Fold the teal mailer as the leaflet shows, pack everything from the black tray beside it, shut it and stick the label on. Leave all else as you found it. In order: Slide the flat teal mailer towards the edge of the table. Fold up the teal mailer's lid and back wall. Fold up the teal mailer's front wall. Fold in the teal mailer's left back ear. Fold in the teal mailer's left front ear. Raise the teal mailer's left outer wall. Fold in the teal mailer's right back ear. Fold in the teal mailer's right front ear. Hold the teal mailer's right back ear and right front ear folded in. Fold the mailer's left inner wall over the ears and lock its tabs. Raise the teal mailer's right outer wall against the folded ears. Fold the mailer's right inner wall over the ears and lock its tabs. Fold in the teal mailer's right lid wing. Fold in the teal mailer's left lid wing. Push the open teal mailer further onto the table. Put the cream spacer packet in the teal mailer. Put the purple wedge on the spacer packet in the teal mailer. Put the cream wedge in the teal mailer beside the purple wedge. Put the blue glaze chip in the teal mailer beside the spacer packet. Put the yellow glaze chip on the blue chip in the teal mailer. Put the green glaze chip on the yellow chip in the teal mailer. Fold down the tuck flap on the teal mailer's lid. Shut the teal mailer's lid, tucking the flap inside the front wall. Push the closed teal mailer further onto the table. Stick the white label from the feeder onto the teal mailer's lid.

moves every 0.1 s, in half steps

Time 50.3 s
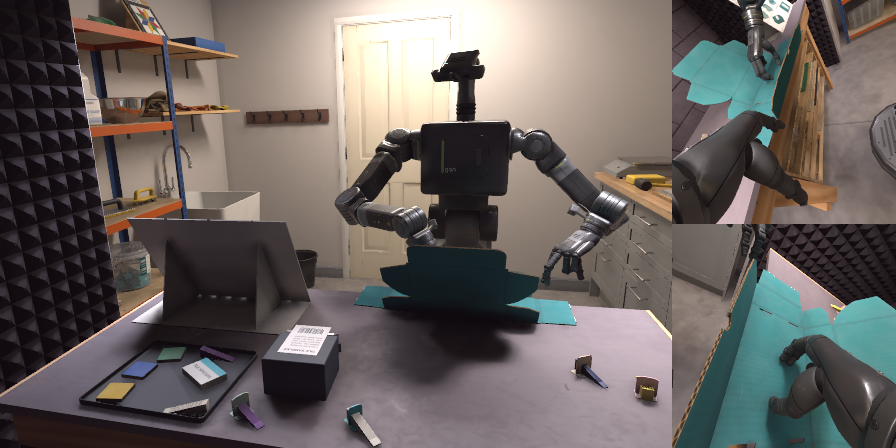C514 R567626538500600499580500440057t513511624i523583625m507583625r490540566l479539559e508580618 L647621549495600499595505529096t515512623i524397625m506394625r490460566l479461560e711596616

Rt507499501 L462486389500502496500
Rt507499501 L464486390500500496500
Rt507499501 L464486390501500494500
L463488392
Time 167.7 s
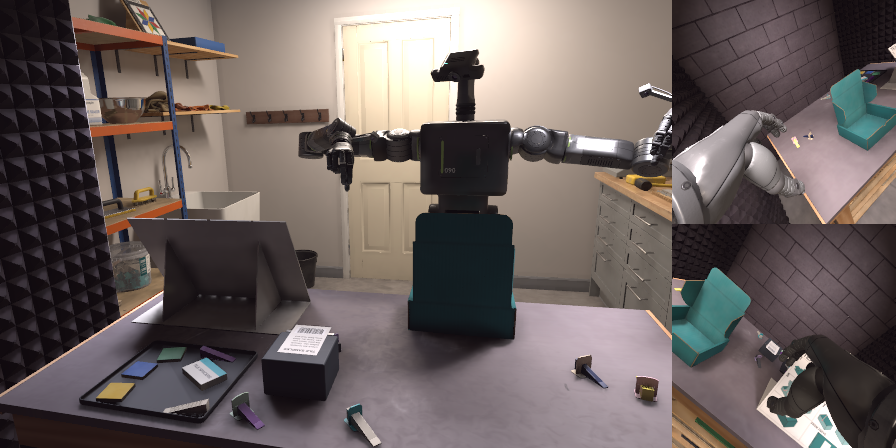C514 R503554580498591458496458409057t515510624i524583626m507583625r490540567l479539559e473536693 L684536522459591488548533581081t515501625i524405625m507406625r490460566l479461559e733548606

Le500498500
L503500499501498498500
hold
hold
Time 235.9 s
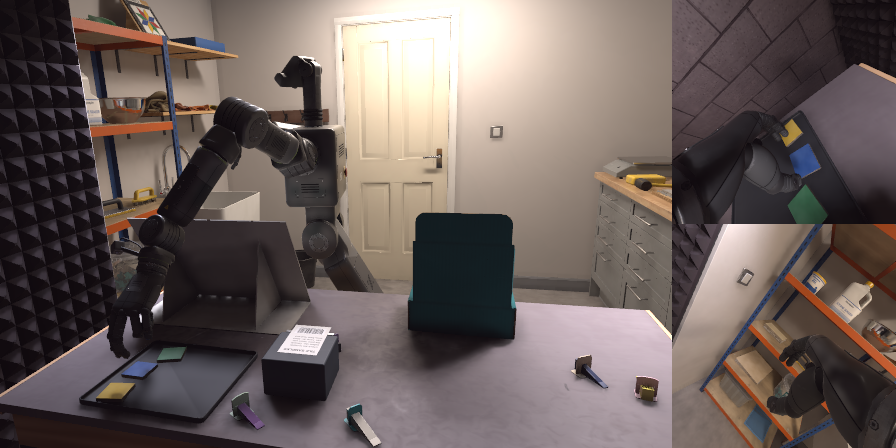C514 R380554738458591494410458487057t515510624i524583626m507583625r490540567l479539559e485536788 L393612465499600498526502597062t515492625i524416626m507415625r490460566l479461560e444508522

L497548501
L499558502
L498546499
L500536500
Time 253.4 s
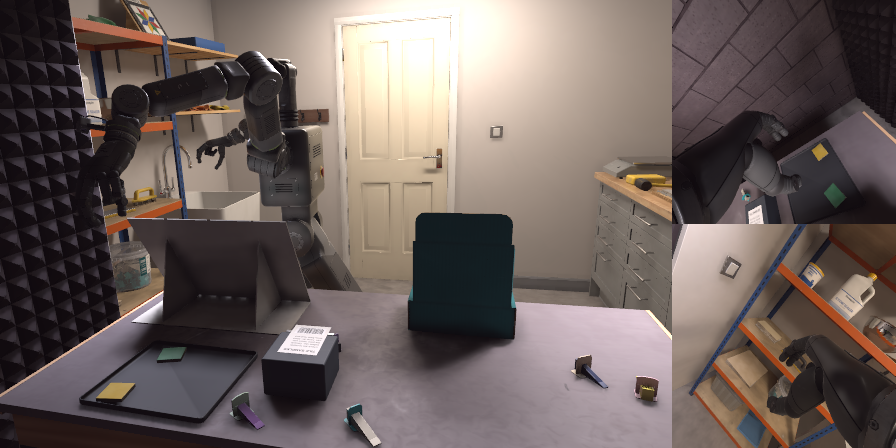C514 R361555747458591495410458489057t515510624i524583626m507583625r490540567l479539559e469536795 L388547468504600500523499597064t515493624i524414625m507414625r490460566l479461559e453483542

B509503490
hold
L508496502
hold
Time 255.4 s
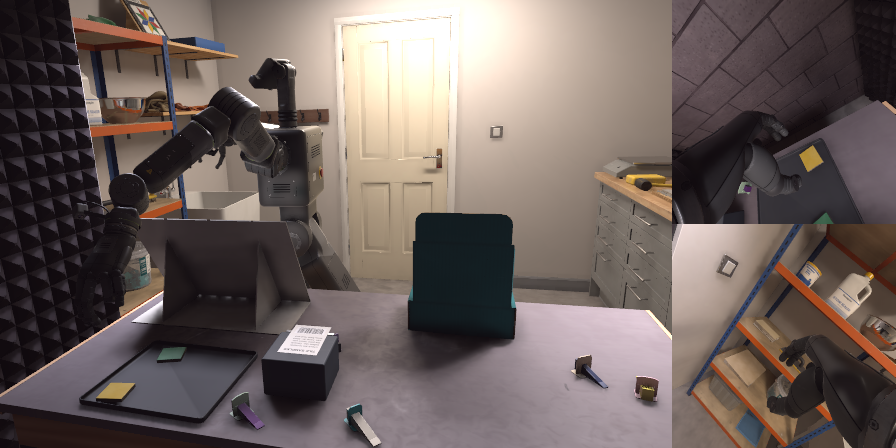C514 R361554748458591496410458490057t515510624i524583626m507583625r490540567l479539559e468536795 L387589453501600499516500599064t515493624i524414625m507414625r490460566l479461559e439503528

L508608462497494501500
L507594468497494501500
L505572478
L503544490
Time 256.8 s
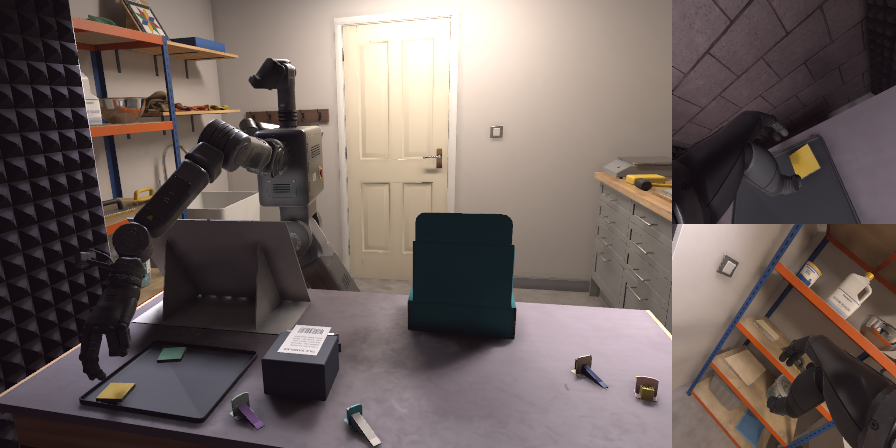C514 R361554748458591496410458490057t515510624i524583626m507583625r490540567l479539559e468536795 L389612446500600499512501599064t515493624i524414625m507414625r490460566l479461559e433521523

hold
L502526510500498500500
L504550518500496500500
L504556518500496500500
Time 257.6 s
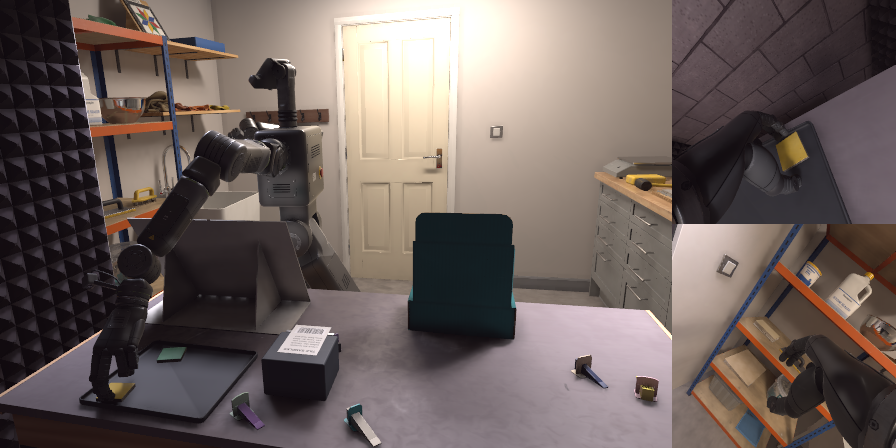C514 R361554748458591496410458490057t515510624i524583626m507583625r490540567l479539559e468536795 L390624449500600499510501599064t515493624i524414625m507414625r490460566l479461559e430527523

L498504513
L499498515
L501496516
L501498516
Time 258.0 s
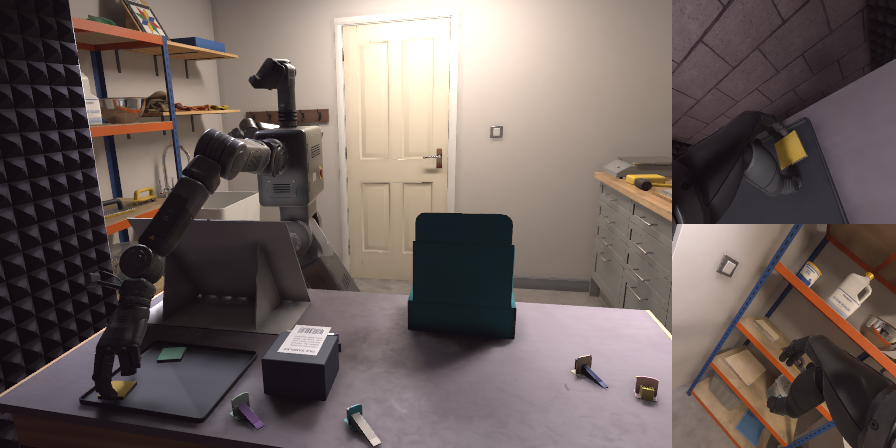C514 R361554748458591496410458490057t515510624i524583626m507583625r490540567l479539559e468536795 L390624451500600498510502599064t515493624i524414625m507413625r490460566l479461559e430526523

L499498515
L499498511
hold
hold
hold
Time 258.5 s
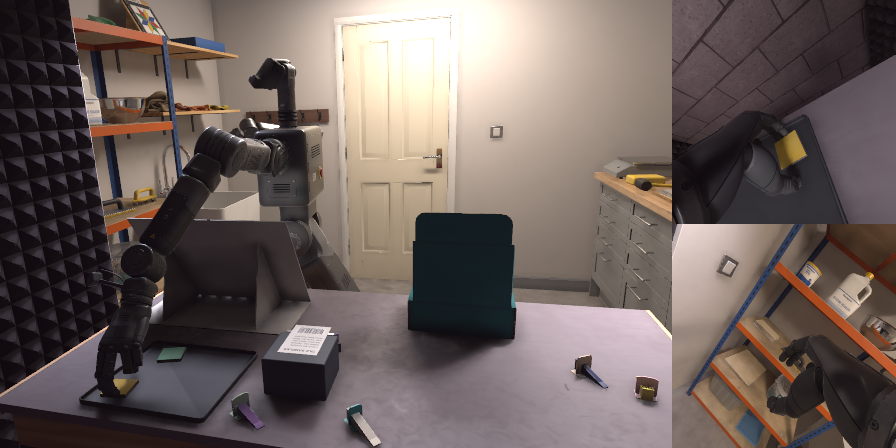C514 R361554748458591496410458490057t515510624i524583626m507583625r490540567l479539559e468536795 L390624452500600498510502599064t515493624i524414625m507413625r490460566l479461559e431524523

L496496496
L494496490
L494502490
L496510494
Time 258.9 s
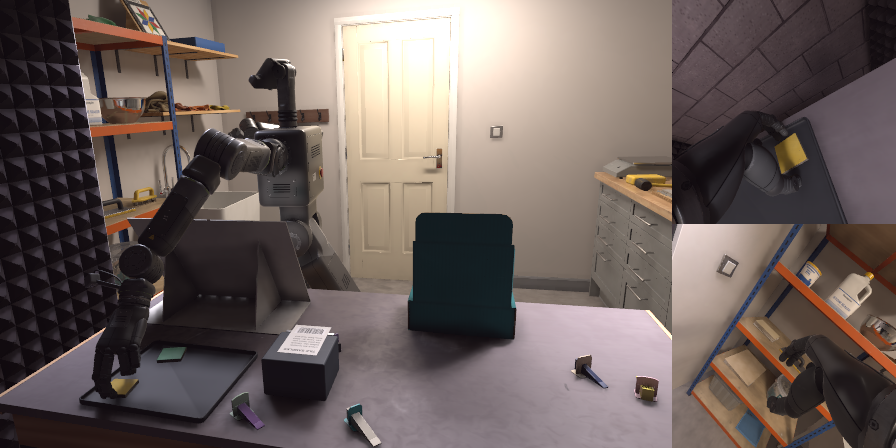C514 R361554748458591496410458490057t515510624i524583626m507583625r490540567l479539559e468536795 L390625451500600499510501599064t515493624i524414625m507413625r490460566l479461559e430526523

L498510499
hold
hold
Lt500493501i500506500m500505500
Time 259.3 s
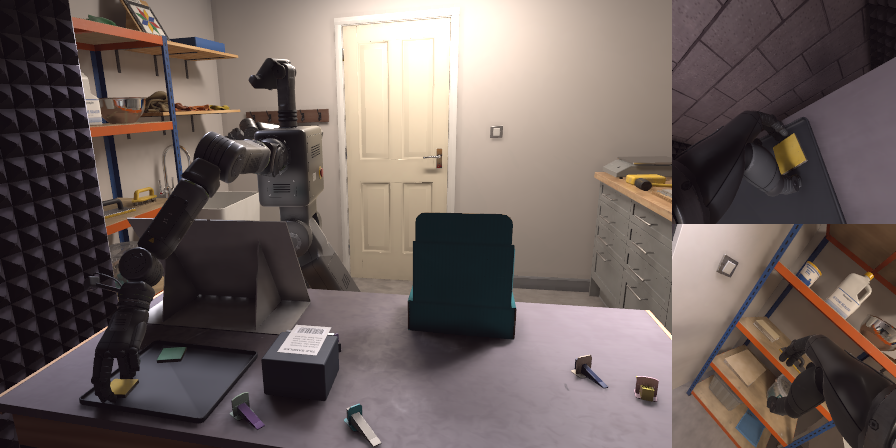C514 R361554748458591496410458490057t515510624i524583626m507583625r490540567l479539559e468536795 L390626450500600499510501599064t515493624i524414625m507414625r490460566l479461559e430527523

L497500501
Lm500505500
Li500505500m500505500
Li500505500m500505500
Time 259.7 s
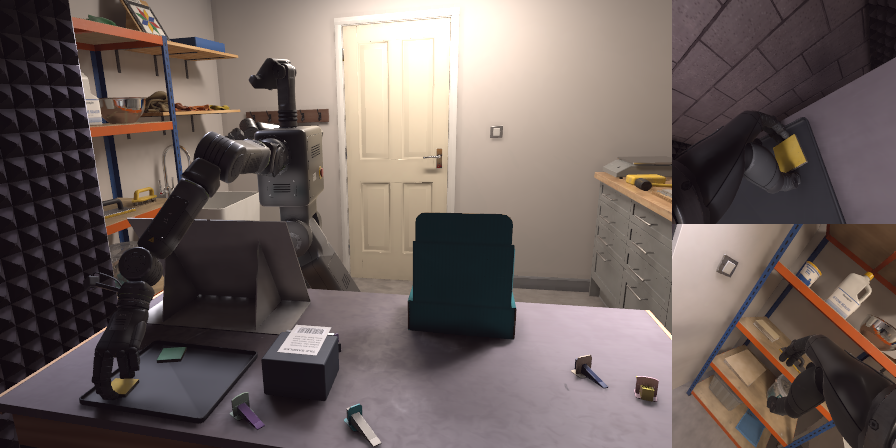C514 R361554748458591496410458490057t515510624i524583626m507583625r490540567l479539559e468536795 L390626450500600499510501600054t514489625i524421625m507420625r490460566l479461559e430527523

Lt501496500i500505500m500505500
Li500505500m500505500
Li500505500m500505500
Lt501496500i500505500m500505500
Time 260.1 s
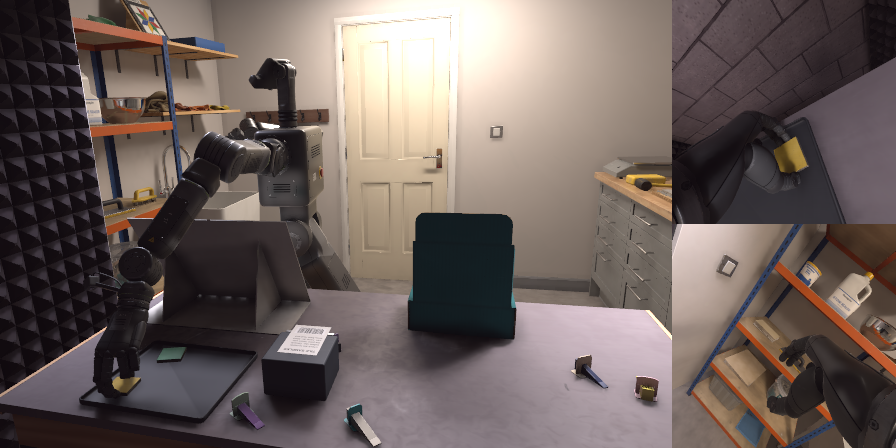C514 R361554748458591496410458490057t515510624i524583626m507583625r490540567l479539559e468536795 L390626450500600499510501600048t514489625i524426625m507425625r490460566l479461559e430527523

Lt501497500i500501500m500501500
Lt501491499i500502500m500502499r500500499l500500499
L499500502t501485498i499504499m499504498r500500497l501500497
Lt501483498i499506499m499506498
Lt501483498i499508498m500508498r500500497
Lr500500497l501500497
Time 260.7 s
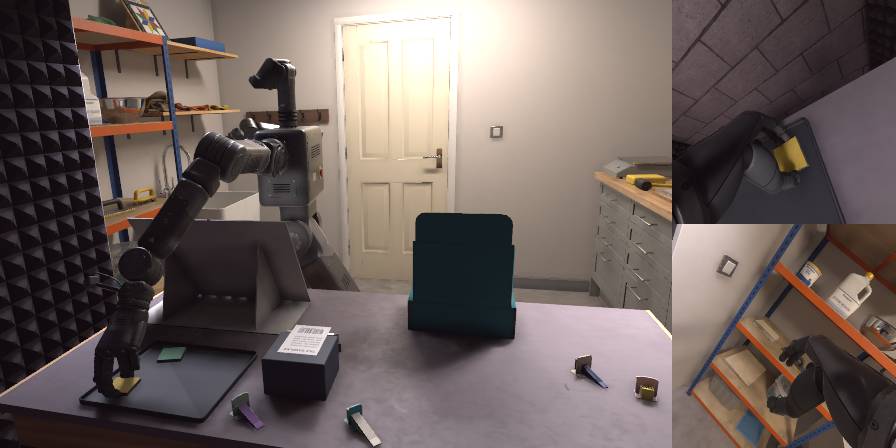C514 R361554748458591496410458490057t515510624i524583626m507583625r490540567l479539559e468536795 L390626450500600499510501599046t515487624i523426625m506426625r490460563l479461557e430527523

Lm500508498
Lr500500497
L499492502r500500497l500500498
L499476502
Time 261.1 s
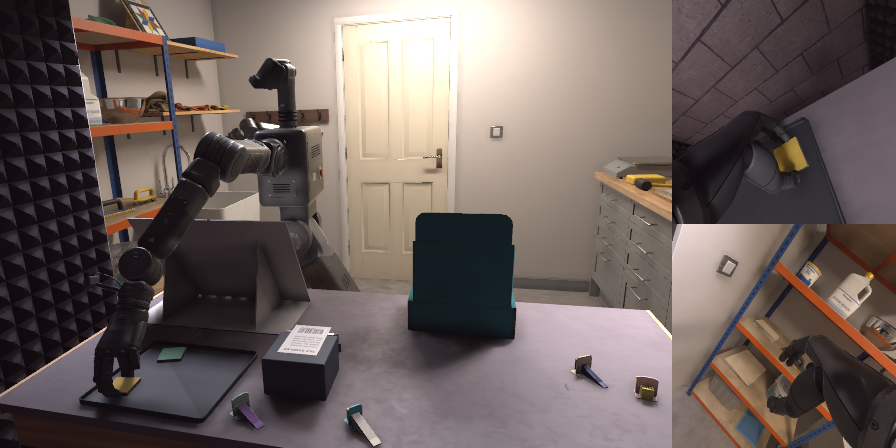C514 R361554748458591496410458490057t515510624i524583626m507583625r490540567l479539559e468536795 L390625450500600499510501599045t515487624i523427625m506427625r490460560l479461554e430527523

L497458501
L497450501r500499498l500499499
L499458502
hold
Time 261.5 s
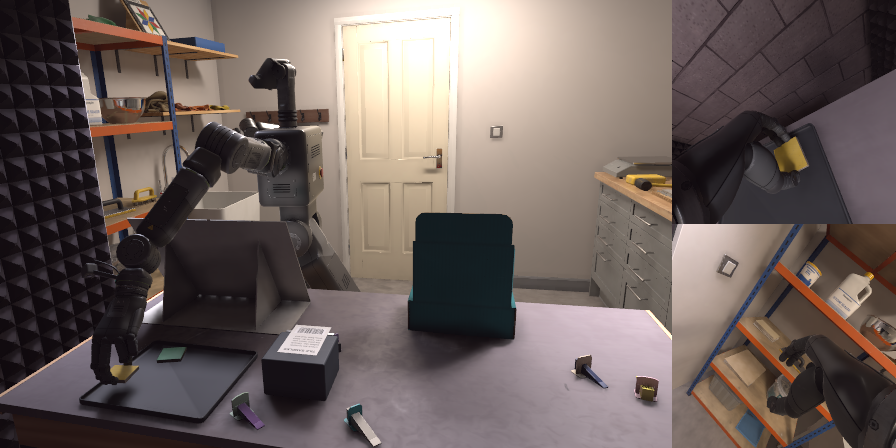C514 R361554748458591496410458490057t515510624i524583626m507583625r490540567l479539559e468536795 L390619450500600498510502599045t515487624i523427625m506427625r490460558l479460552e432521523

hold
Lt500484498r499499499l500499499
hold
L498490504
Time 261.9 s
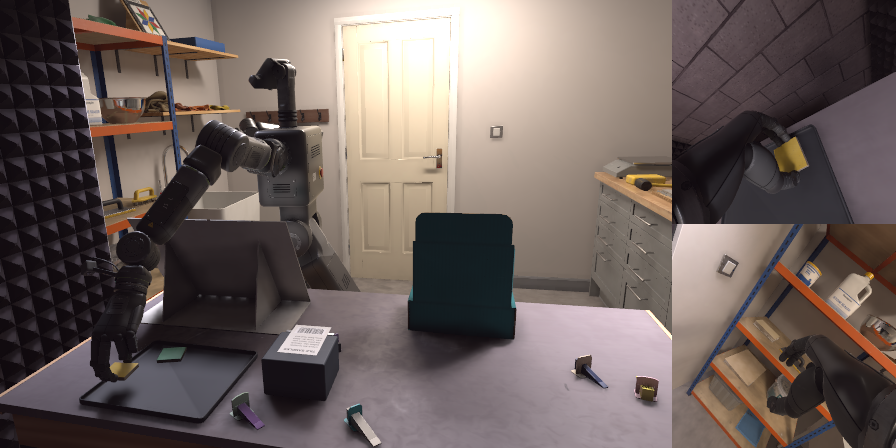C514 R361554748458591496410458490057t515510624i524583626m507583625r490540567l479539559e468536795 L390617450500600499510501599045t514487624i523427625m506427625r490459557l478459551e432521523

L497452505r500498499l500499499
L496410507499500497500e511438514
L495384509497498496500
L494382513498498495500
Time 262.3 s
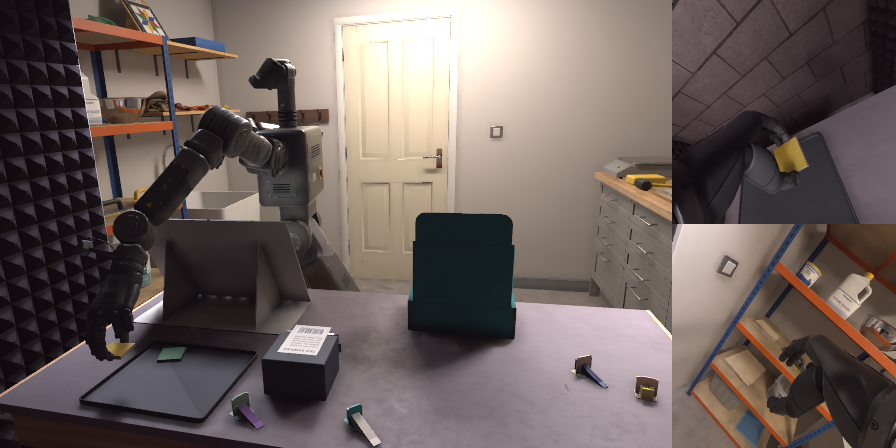C514 R361554748458591496410458490057t515510624i524583626m507583625r490540567l479539559e468536795 L389607450501600498510502600045t514487624i523427625m506427625r490457556l478458550e434511526

L492382516498498495500
L491384518499498493500
L490386520497498492500
L488386523497498492500
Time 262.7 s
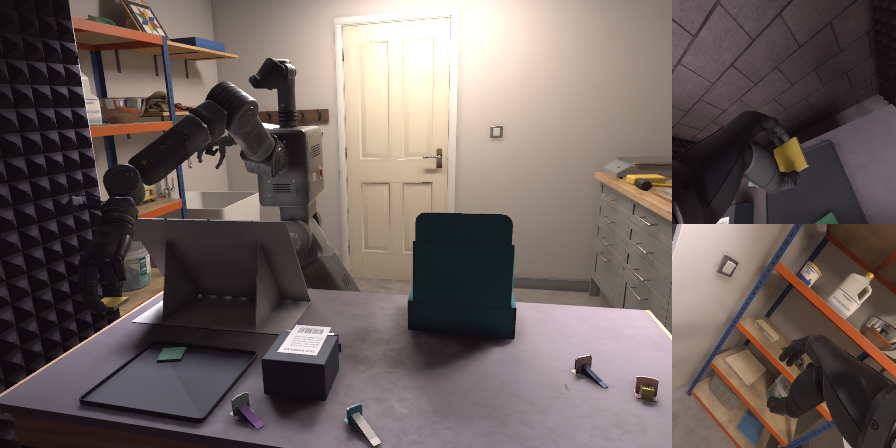C514 R361554748458591496410458490057t515510624i524583626m507583625r490540567l479539559e468536795 L388584453505600496508503600045t514487624i523427625m506427625r490457556l478458550e438499531

L487388529497498492500e506444532
L485388535498498490500e500446536
L480392539496498489500
L477396546496500489500
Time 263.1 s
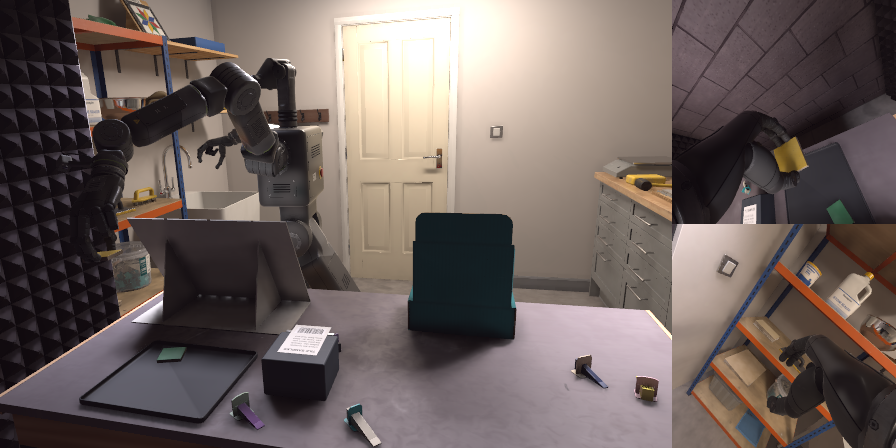C514 R361554748458591496410458490057t515510624i524583626m507583625r490540567l479539559e468536795 L386560459511599494507505600045t514487624i523427625m506427625r490457556l478458550e438488537

L469404558498504490500
L465420565500508491500
L474452547501506494500
L487480522
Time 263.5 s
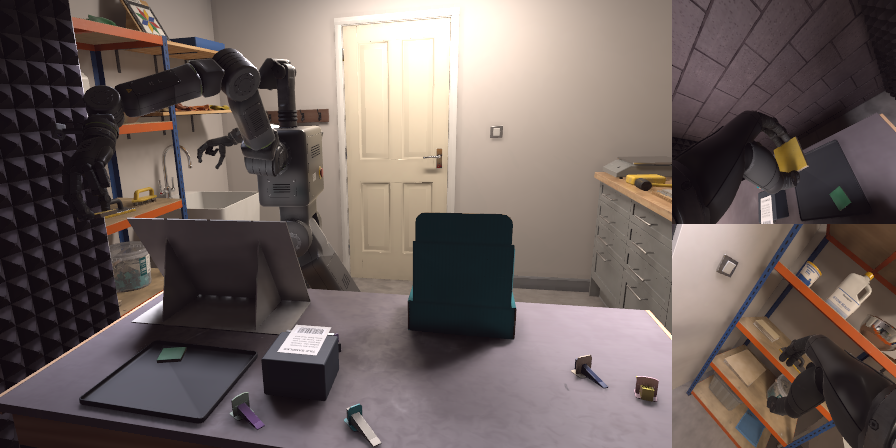C514 R361554748458591496410458490057t515510624i524583626m507583625r490540567l479539559e468536795 L381544470517598492511506599045t514487624i523427625m506427625r490457556l478458550e438480544

hold
hold
hold
hold
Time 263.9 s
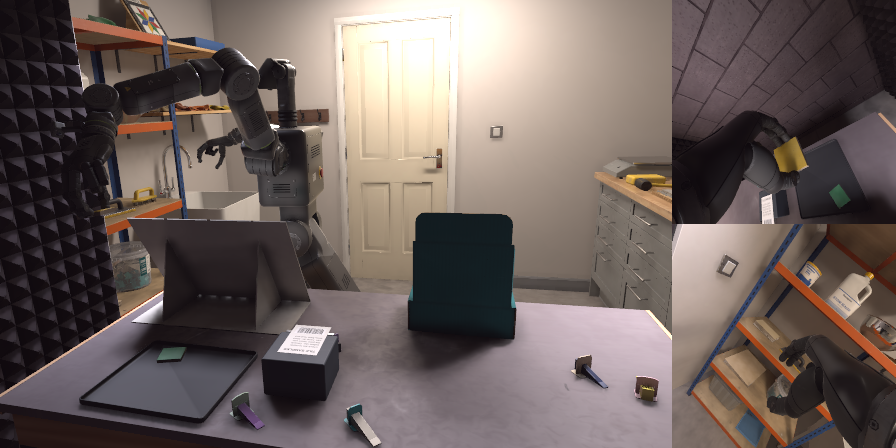C514 R361554748458591496410458490057t515510624i524583626m507583625r490540567l479539559e468536795 L380544470517598493511505599045t514487624i523427625m506427625r490457556l478458550e437480544

hold
B496498505
L499498502 B488495514
B479492525
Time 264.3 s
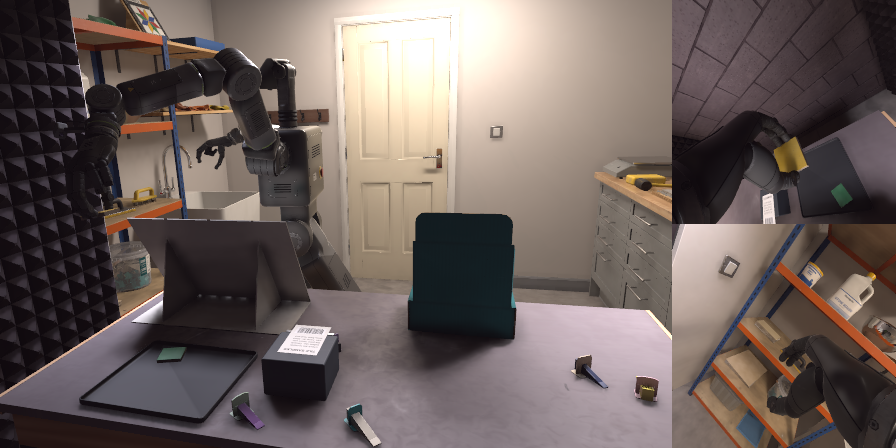C514 R360554748458591495410458489057t515510624i524583626m507583625r490540567l479539559e468536796 L382545470517598493510505599045t514487624i523427625m506427625r490457556l478458550e442481544

B470489535
B463485543
B457482551
B451480557
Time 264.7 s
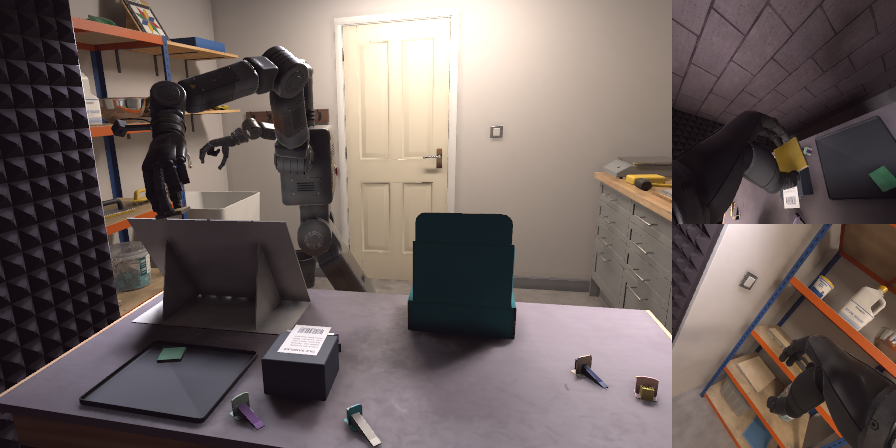C514 R366554740459591491412458480057t515510624i524583626m507583625r490540567l479539559e467536800 L419545466518598495499505600045t514487624i523427625m506427625r490457556l478458550e472480548

B446478563
B445476566
B443475570
B443475569
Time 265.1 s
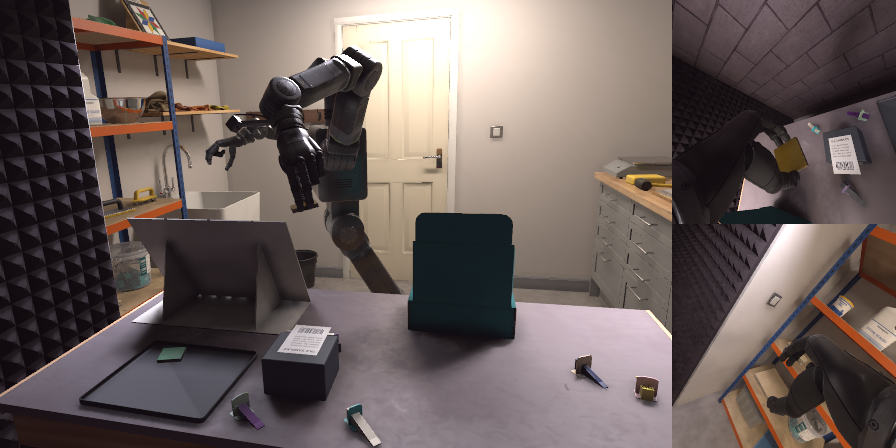C514 R377554727462591482418458461057t515510624i524583626m507583625r490540567l479539559e463536807 L489545471518598499477505597045t514487624i523427625m506427625r490457556l478458550e518480560

B443475567
B444476565
B449478561
B453480557
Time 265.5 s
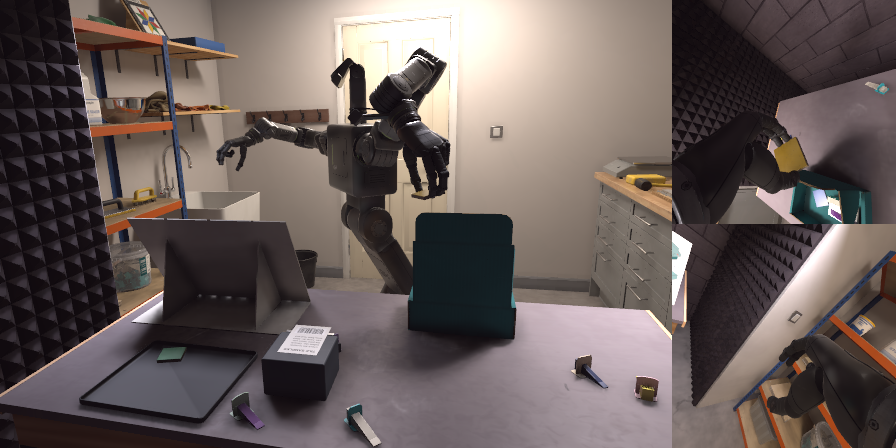C514 R391554719466591475428458446057t515510624i524583626m507583625r490540567l479539559e458536813 L550544490518598502459505591045t514487624i523427625m506427625r490457556l478458550e560480582

B459483549
B465486541
B473490532
B481493523
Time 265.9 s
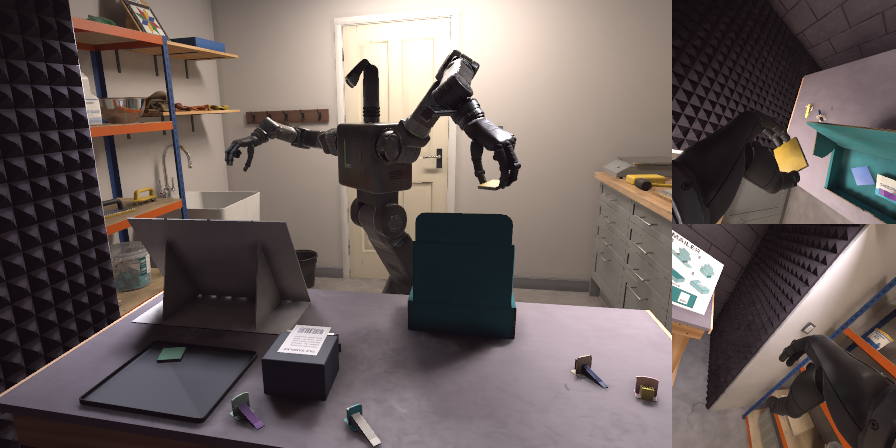C514 R398554715469591471434458438057t515510624i524583626m507583625r490540567l479539559e454537816 L583544506518598504448505585045t514487624i523427625m506427625r490457556l478458550e585481600

B490496512
L496500496501500498500
hold
hold
